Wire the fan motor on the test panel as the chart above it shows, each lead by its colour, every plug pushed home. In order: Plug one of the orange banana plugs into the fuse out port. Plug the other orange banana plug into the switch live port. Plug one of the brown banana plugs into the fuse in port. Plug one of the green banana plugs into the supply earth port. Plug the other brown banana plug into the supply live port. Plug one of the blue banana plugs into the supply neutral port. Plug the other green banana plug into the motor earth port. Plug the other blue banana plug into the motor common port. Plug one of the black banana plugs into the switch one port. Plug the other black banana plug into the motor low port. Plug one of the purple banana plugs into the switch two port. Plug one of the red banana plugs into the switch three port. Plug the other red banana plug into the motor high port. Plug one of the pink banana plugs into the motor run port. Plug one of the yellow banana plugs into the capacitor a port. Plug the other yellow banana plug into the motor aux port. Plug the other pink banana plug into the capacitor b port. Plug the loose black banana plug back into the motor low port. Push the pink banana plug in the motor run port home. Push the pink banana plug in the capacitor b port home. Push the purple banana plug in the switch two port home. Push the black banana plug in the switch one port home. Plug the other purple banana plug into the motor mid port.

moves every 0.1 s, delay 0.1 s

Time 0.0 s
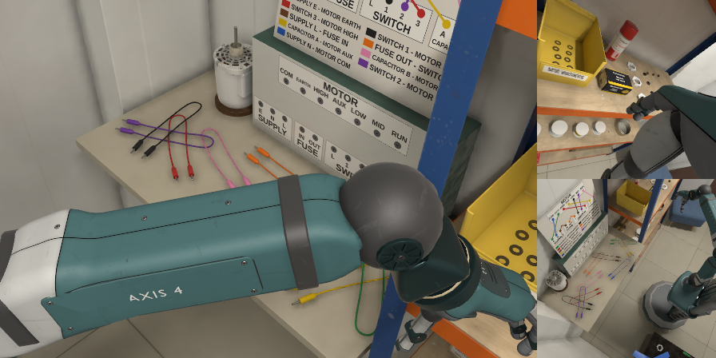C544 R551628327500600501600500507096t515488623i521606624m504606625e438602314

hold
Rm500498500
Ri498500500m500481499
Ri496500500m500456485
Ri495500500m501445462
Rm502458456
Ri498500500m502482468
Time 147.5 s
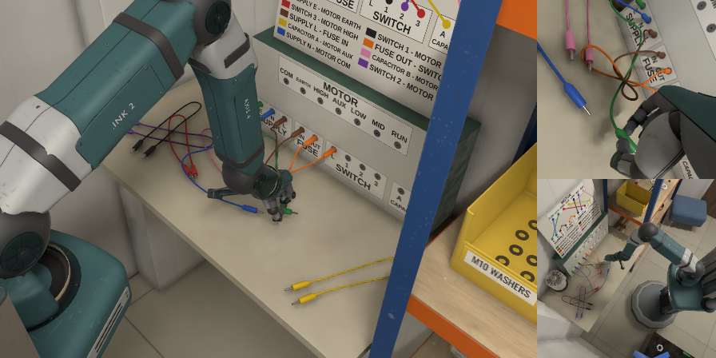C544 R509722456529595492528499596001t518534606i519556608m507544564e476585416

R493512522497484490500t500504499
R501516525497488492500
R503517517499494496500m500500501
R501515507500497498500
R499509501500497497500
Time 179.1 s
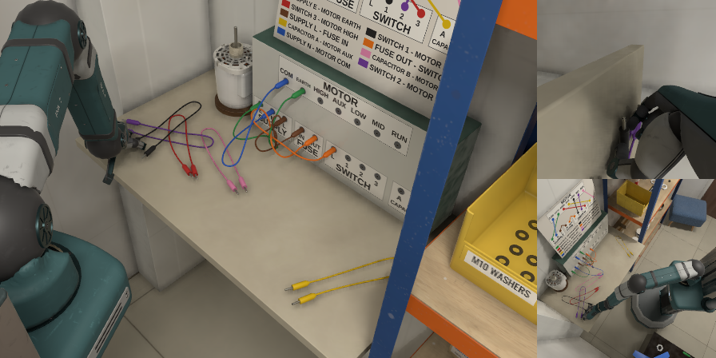C544 R422729521549566556425500566012t517528606i518565607m507543574e422610439

hold
hold
Rt501505500i500495500
hold
Ri501495500
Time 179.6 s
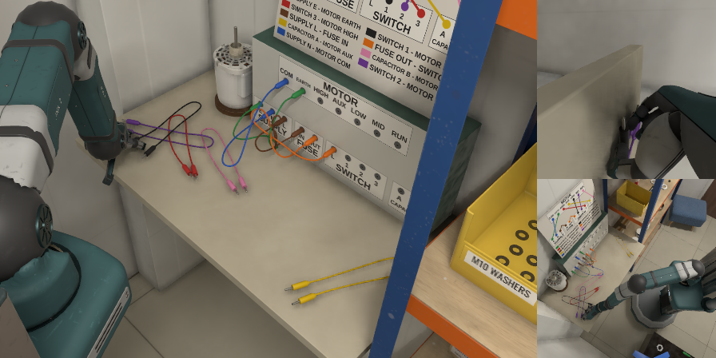C544 R422728521549566556425500566009t517530606i518564608m507543574e422610439

Ri501495500
Ri500495500
Rt500502500i500495500
Rt500503500i500495500
Rt500499500i500499500
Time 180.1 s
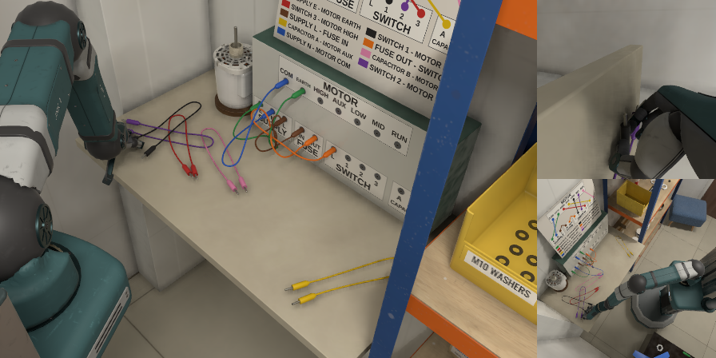C544 R422728521549566556425500566002t517533606i518558608m507543574e422610439

Rt501501499i501498499m500500499
Rt501503497i501496497m500500497
Rt501505497i501495497
Rm500500497
R501502499498501502500t501505498i501495498m500500497
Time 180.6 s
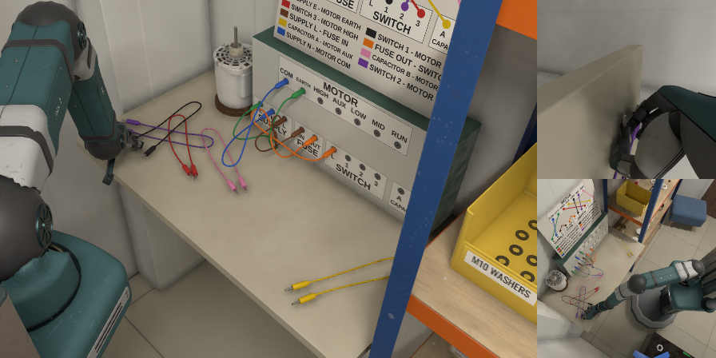C544 R422728521549566556425500566001t518534605i519557607m507543571e422610439

R501503499493505507500m500500497
R502503500488510512500m500500497
R502503500485513515500
R502503499485516517500m500500497
R501504499487518517500
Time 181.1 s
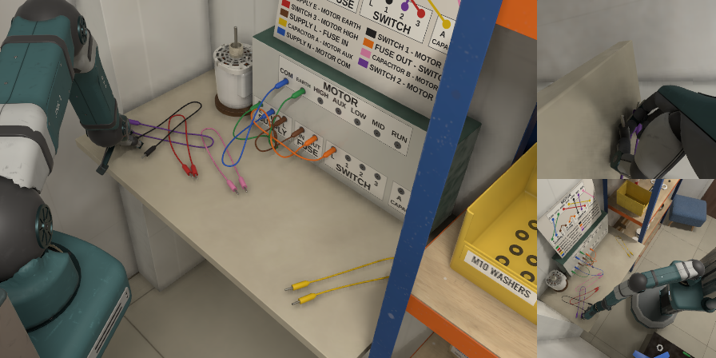C544 R422729521543582537435500576001t517534606i519557607m507543568e423607439

R501504499488519517500m500500497
R502504499490520517500
R502504499492521517500
R502503499493522517500m500501498
R502503499494522517500
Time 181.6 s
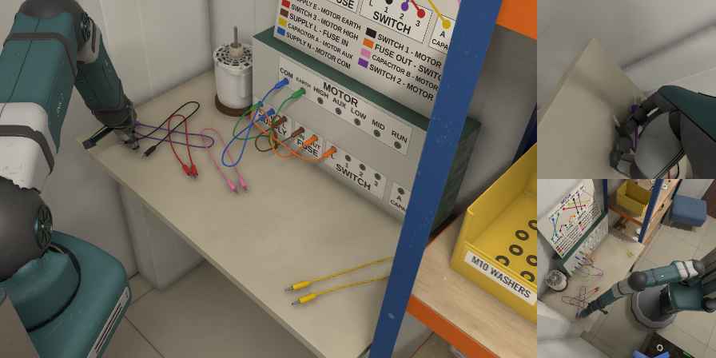C544 R421730520520598507469499595001t518535605i519557607m507544564e425606439

R503503499496522516500
R503503499498523516500
R503503498499523517500
R502503498500523517500
R502502499501523517500
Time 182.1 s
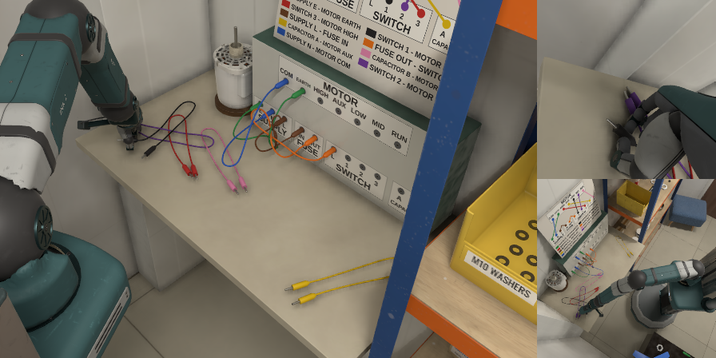C544 R420730519495600501505499600001t518535605i519556606m507544563e426606439

R502502499503522517500
R501503498505521517500
R501503498506521517500
R501503498507520517500
R501503498509519517500
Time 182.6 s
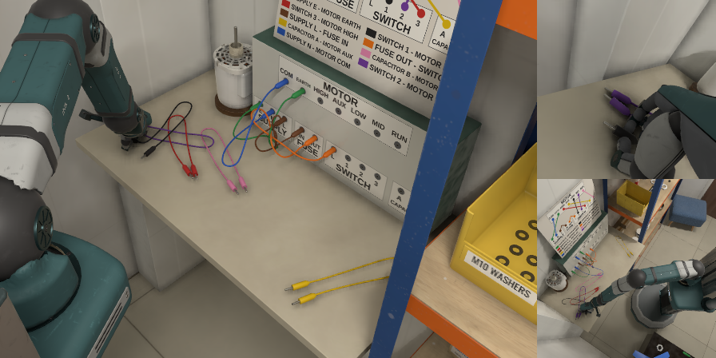C544 R420730519468593515542500591000t518535605i519557607m507544563e428607439

R500503498510516516500
R500503498508513513500
R500503499504507508500
hold
hold
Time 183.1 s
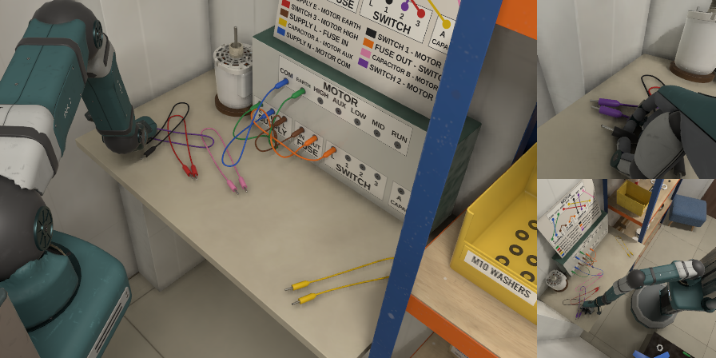C544 R419730520454582534561500579000t518535605i519557607m507544563e428609439

R500503499500500500500
hold
R500500500
hold
hold
hold
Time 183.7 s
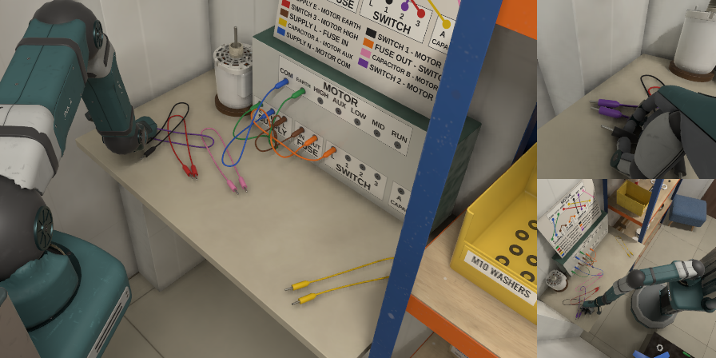C544 R419730520454582535561500579001t518535605i519557607m507544563e428609439

Ri500494498m500501500
Rt500503499i500496498m500500501
Rt500500501i500501500m500499506
R500501500t499496501i499506500m499499509
Rt500496501i499507500m499501508
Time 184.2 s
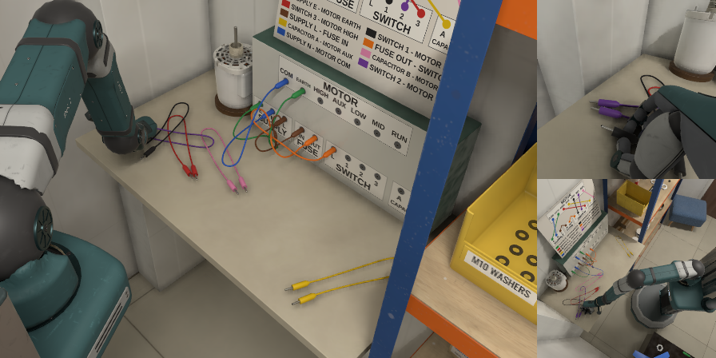C544 R419730520454582534561500579002t518534606i518559607m507544568e428609439

Rt500496501i499506501m500500503
Rt500496501m500500502
R502501498i499503501m500500502
R504500496m500500502
R504500496500501500500
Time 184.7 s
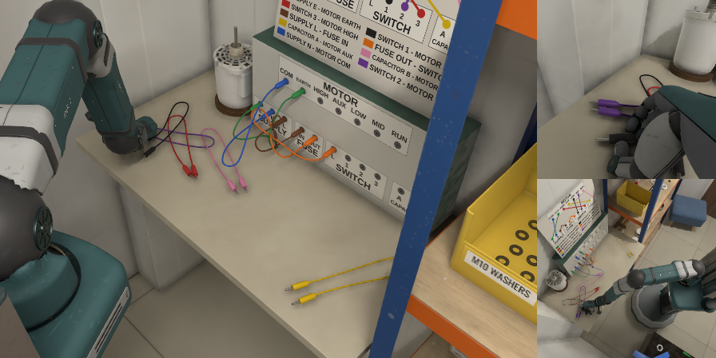C544 R420730519455582535561500579010t518529607i518565608m506544573e428609439

Rt499500500i500499500
R500502500t500504498i501496498m500500499
R500504500t500508497i501493497m500500497
R500504500t500508497i501493497
Ri501496499m500500497
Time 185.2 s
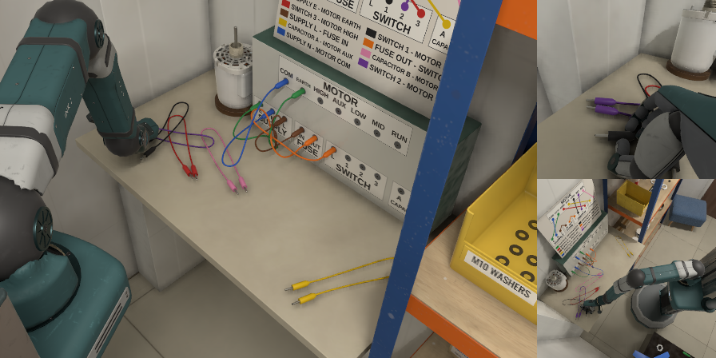C544 R420730519455582535561500579003t519534604i518560605m506544571e429609439

Rt499500501i500500501m500500497
Rt499499501m500500497
Ri499501502m500500497
Ri499500501
Rt499503500i500497500m500500499
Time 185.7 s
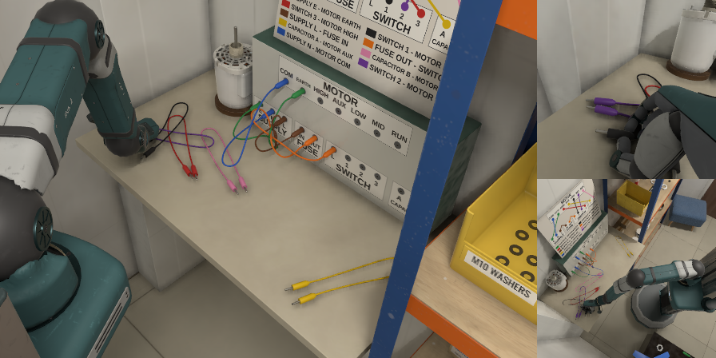C544 R421730519455582535561500579002t518534605i518559606m506544567e429609439

R500503500500500500500t500507498i501494498
Rt500509497i501493498m500500498
Ri501493498
R500499500m500501498
R499495501t500508496i501492497m500501498
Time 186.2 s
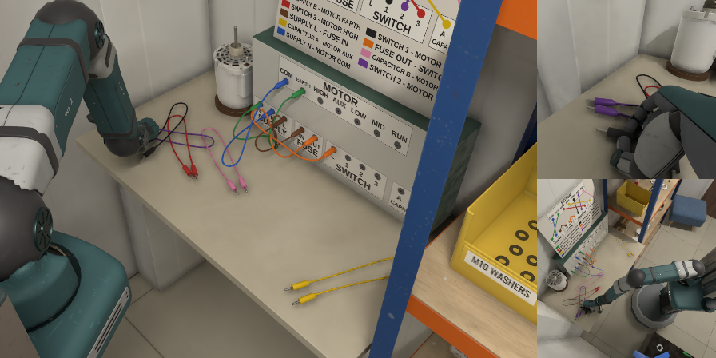C544 R421730519455582535561500579000t518536605i518558607m506544565e429609439

R499490501t500508496i501493497
R500487501501500500500t500505498i501495498
R500487500t500503499i501497499m500500499
R500488500
R500492500
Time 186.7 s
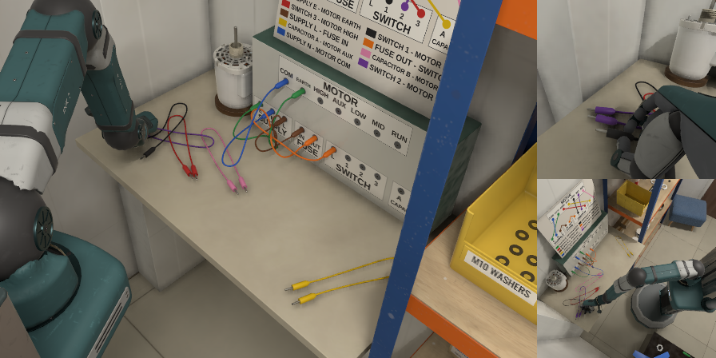C544 R420724519455582536561500579001t518536606i519558607m506545563e429604438

hold
hold
hold
R507500496500501500500t500505497i500495498
R516498491500503500500t501508496i501493497m500500501
R525491486500505500500
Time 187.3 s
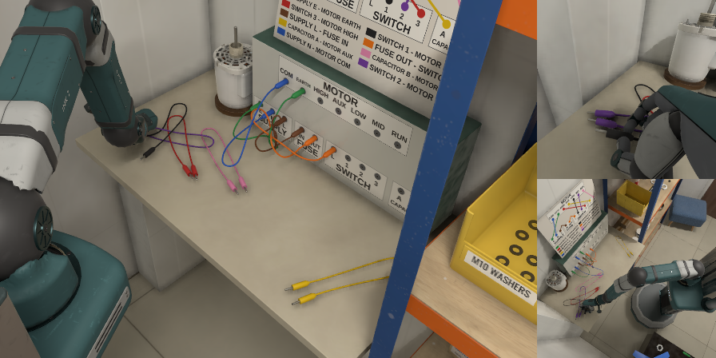C544 R422723518455582536562499578001t518536606i518558607m506545563e430602438

R529482483499506501500t501509496
R532473480498509504500i501492496
R534471477497513508500t501510495i502490495m500500499
R539480472495518512500t501512493i502489494
R543491468494522515500t501514492i502487493
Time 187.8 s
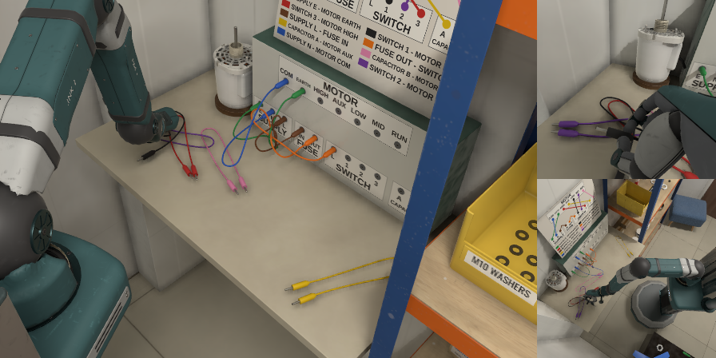C544 R438712509456579541574507566000t519536606i520558608m506545563e439587433

R546497467494524516500t501516491i501485491
R546497466495525515500t502517489i502484489
R547497465495526515500t502518488i502483488
R547497466496527515500
R547498466496527515500i503483489
